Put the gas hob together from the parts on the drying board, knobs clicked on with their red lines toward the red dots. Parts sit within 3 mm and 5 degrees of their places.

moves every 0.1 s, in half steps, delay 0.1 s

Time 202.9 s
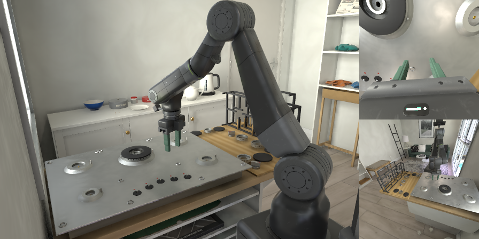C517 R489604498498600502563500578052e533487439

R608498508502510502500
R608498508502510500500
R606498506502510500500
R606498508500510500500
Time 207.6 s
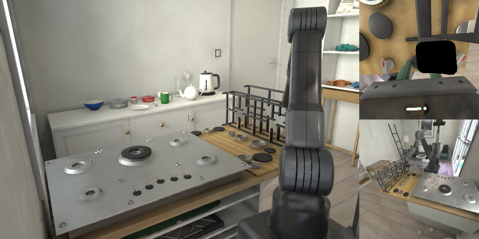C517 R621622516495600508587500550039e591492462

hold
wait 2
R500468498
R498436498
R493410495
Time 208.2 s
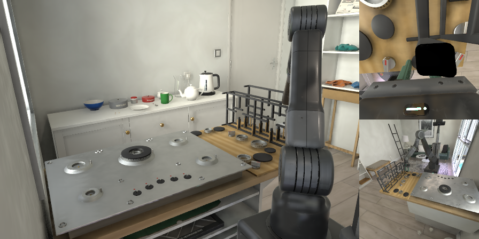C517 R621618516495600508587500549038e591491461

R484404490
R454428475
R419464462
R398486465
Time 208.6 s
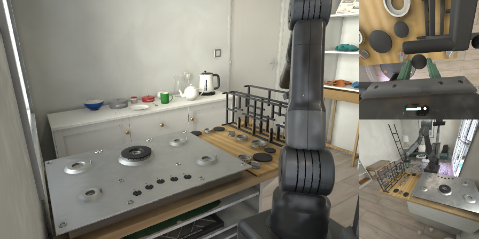C517 R614601512495600508587500549038e585483447

R391496478500500500500
R389500488
R388500493
R388498495
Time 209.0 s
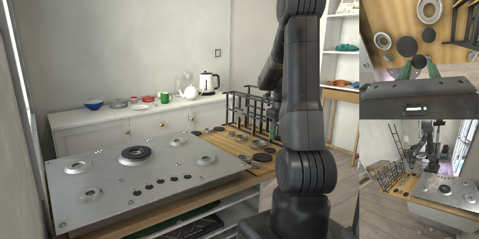C517 R590600508496600508587499549038e575479439

R388500497
R388500497
R388500497
R388498497
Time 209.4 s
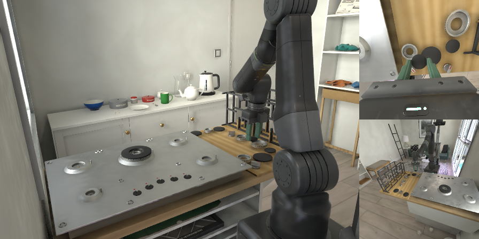C517 R565600507496600508587499549038e568478436

R388498497
R388500497
R389500499
R389500499
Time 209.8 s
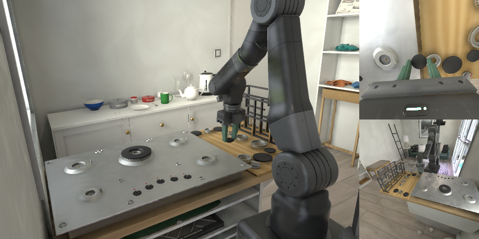C517 R541600506496600508587499549038e560479435

R388500497
R388500497
R388498497
R388500497
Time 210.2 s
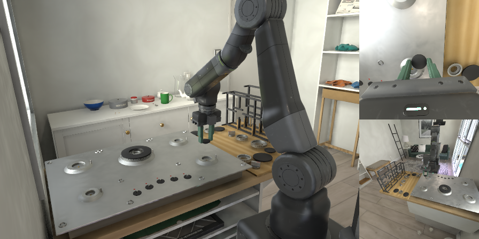C517 R516600505496600508587500549038e550481437

R388500497
R390500496
R390498496
R390498496
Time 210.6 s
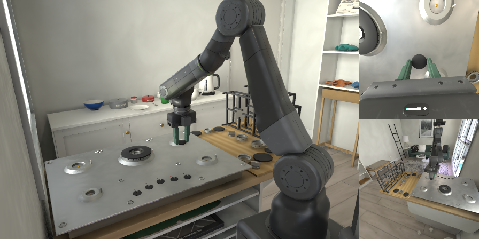C517 R495600505496600508587500549038e538486439

R392498496
R392498496
R392498496
R394500496
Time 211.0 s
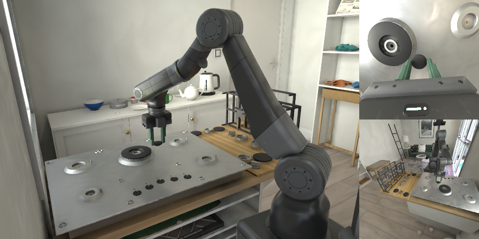C517 R467600504496600508587500549038e525492441

R402502497
R429514497
R461524498
R486516500
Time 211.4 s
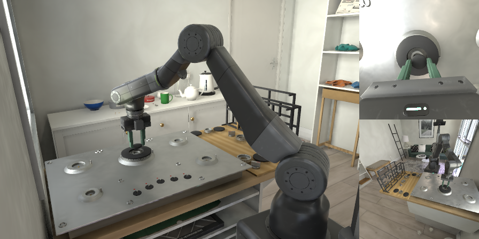C517 R449602503496600508587500549038e512501443

R500504500
hold
hold
hold
hold
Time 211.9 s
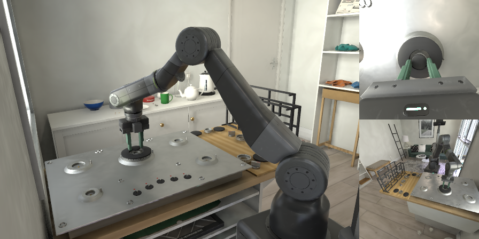C517 R447605503495600508587500549038e510503443

R504498499
R506498501
hold
R504496499
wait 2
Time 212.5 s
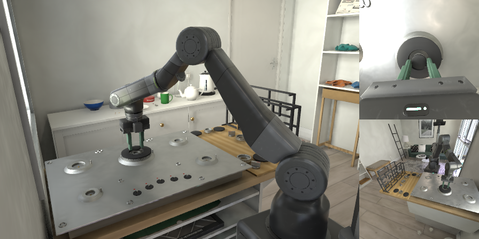C517 R447604503495600508587500549038e511503443

R504512497
R503522495
R502516498
R502502500500500500500
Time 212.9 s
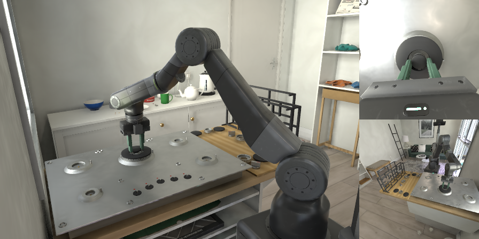C517 R448606503496600508587500549038e510504444

hold
hold
R502498500500500500511
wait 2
R504498497
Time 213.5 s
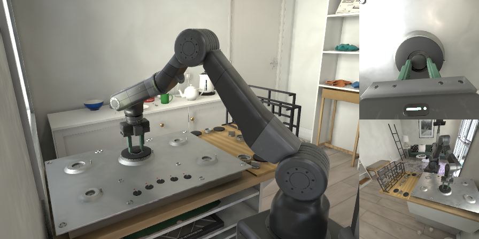C517 R447608503496600507587500549038e509504444

hold
hold
R502496500500500500539
R512482502
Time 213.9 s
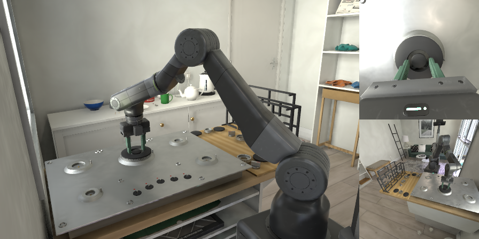C517 R448608503496600507587500549060e509504444

R527468506
R561472515502500502500
R588488523504500501500
R601496527504500501500
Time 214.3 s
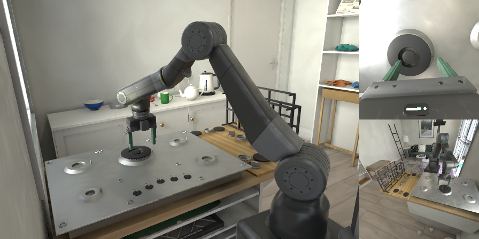C517 R454603505496600508587500549088e515500443

R603498527502500502500
R603498527502500502500
R603498527504500501500
R603498527504500501500
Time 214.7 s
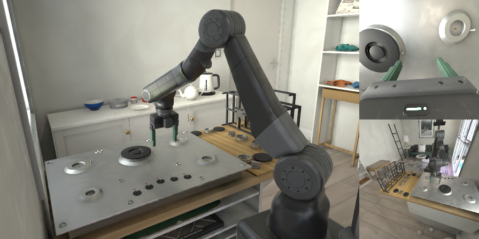C517 R479603512494599511587500550088e527493445

R603498527504500501500
R601498527
R601498525502502502500
R601500525504502501500
